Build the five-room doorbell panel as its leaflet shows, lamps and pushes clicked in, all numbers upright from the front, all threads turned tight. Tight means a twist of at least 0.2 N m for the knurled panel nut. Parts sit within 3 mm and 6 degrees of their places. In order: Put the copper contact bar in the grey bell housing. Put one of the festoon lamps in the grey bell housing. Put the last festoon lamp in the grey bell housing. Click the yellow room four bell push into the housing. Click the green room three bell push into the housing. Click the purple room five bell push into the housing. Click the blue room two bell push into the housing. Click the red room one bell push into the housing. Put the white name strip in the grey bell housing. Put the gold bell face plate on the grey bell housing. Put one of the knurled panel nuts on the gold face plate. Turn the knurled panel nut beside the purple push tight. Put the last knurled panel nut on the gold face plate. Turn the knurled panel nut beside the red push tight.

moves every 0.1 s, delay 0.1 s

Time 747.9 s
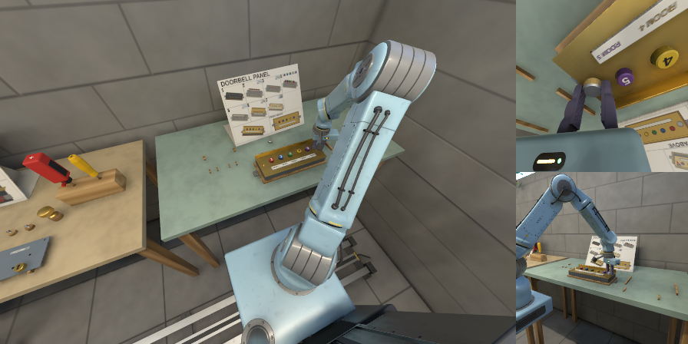C552 R565643395500600501401500510024e559537334

R503499504500554502500
R504499503500554502500
R505499502500554502500
R505500501500554501500
R505500500500554501500
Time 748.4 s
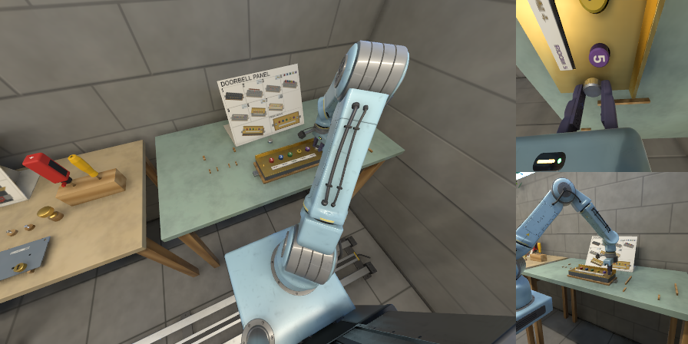C552 R567643398500600501466500594024e550538338

R505500500500555501500
R505500498500554501500
R505500498501554501500e488501504
R504500497500554501500e488501503
R504500496500553501500
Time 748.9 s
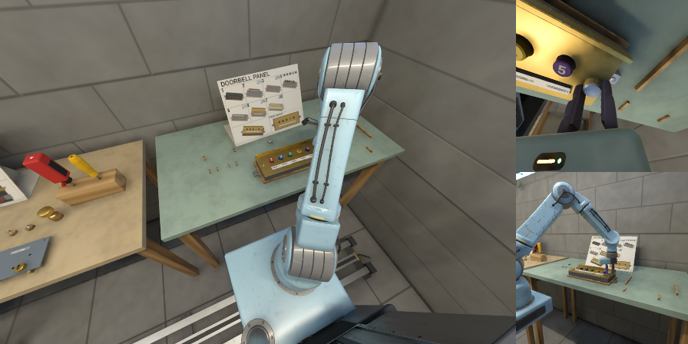C552 R570643397500600500565500576024e542539341

R502500496500553501500
R502500495500553501500
R501500495500554501500
R500500496500553501500
R499500496500553502500
